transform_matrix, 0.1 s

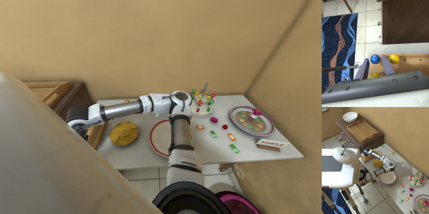R 186 481 875, -42 38 -82, 67 74 0, 36. Base. Head 34 44. Camera 238 46 1331, 60 40 -69, 56 -83 0
matrix: -0.613 0.670 -0.419 0.186 0.551 0.743 0.380 0.481 0.566 0.002 -0.825 0.875; gripper: 0.036
base: 0.000 0.000 0.000
head: 0.592 0.766

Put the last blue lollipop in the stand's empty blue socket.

matrix: -0.610 0.670 -0.423 0.182 0.548 0.742 0.386 0.484 0.572 0.004 -0.820 0.868
